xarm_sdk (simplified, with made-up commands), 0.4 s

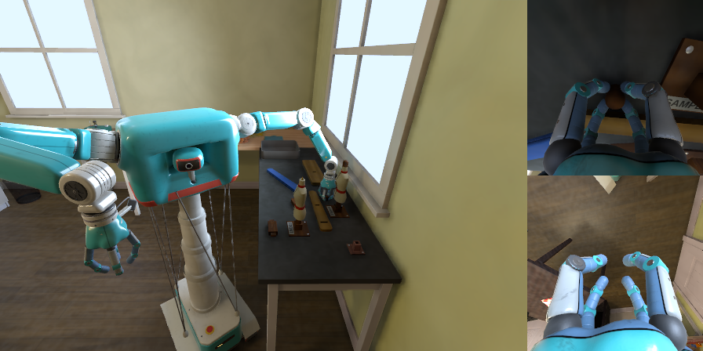R 423 -305 317, 1 -1 -100, 100 -1 1, 34, tips 0 -24 123, 24 0 123, 0 23 123, -24 0 123. L 205 713 17, 0 0 -100, 95 32 0, 26, tips 0 20 123, 19 0 123, 0 -20 123, -20 0 123. Base. Camera 947 -266 754, -72 52 -45, 58 81 1
right.set_servo_cartesian([422.5, -304.6, 317.3, 179.6, 0.7, 89.4])
right.set_gripper_position(230)
right.move_thumb(0.0, -24.3, 123.4)
right.move_index(23.7, 0.0, 123.4)
right.move_middle(0.0, 23.3, 122.6)
right.move_ring(-24.0, 0.0, 123.0)
left.set_servo_cartesian([205.1, 713.3, 16.5, -180.0, -0.2, 108.9])
left.set_gripper_position(174)
left.move_thumb(0.0, 19.7, 122.9)
left.move_index(19.2, 0.0, 123.4)
left.move_middle(0.0, -19.6, 123.3)
left.move_ring(-19.6, 0.0, 123.2)
base.move(0.0, 0.0, 0.0)

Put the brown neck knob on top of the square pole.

right.set_servo_cartesian([422.4, -304.6, 317.3, 179.7, 0.7, 89.4])
right.set_gripper_position(231)
right.move_index(22.9, 0.0, 123.2)
right.move_middle(0.0, 23.0, 122.6)
right.move_ring(-23.9, 0.0, 123.0)
left.set_servo_cartesian([205.2, 713.4, 16.6, -180.0, -0.2, 108.9])
left.set_gripper_position(45)
left.move_thumb(0.0, 12.3, 119.8)
left.move_index(6.8, 0.0, 118.1)
left.move_middle(0.0, -7.7, 118.5)
left.move_ring(-8.0, 0.0, 118.4)
